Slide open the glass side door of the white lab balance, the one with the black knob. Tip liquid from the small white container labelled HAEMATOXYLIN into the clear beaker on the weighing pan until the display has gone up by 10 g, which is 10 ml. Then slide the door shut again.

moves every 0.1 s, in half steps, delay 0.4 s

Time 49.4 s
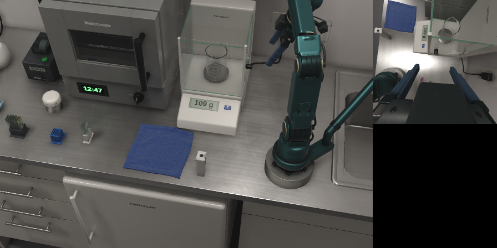C550 R557757531465592516521491597080

done
